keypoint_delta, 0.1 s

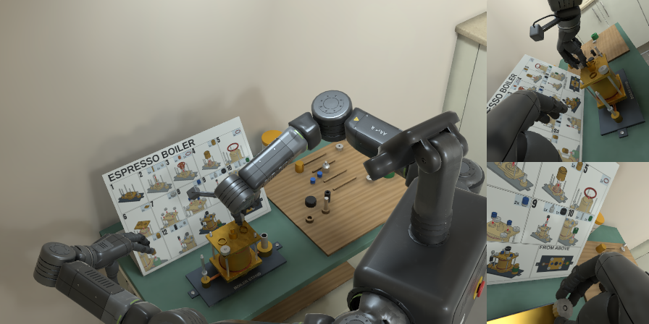R -74 1127 1061, 0 100 3, 14 -3 99, 16, tips 13 30 124, 24 60 125, 6 62 125, -10 43 55, -22 42 51. L -319 1072 857, 19 96 21, -61 28 -74, 96, tips 15 12 123, 21 -106 124, 4 -106 125, -13 -107 122, -28 -104 102. Base. Camera 1281, -4 66 75, 100 6 0

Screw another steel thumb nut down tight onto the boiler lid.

R496499498500500518511500484t507517495i498492498m500494497r500500500l501499501 L500501499500500501500500501 B500500500
